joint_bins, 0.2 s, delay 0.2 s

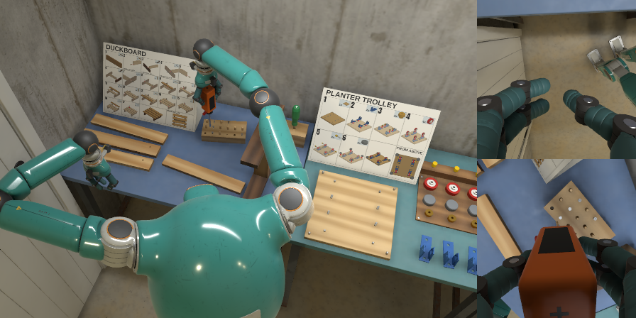R joints 107 28 -91 39 110 -89 90, 610 -101 248, 1 1 -100, 53 -85 0, 35, tips 0 -25 144, 12 27 146, -12 27 146. L joints 86 91 -75 127 100 -81 110, 346 300 201, 1 0 -100, -57 -82 0, 12, tips 0 15 145, 12 -14 147, -12 -14 147. Torso joints 489. Base. Camera -558 45 1483, 57 -13 -81, -23 -97 -1

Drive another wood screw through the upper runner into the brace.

128 128 128 127 128 128 128 41 128 128 128 128 128 128 128 128 128 130 129 130 128 130 126 128 26 128 128 128 128 128 128 128 128 128 128 128 128 128
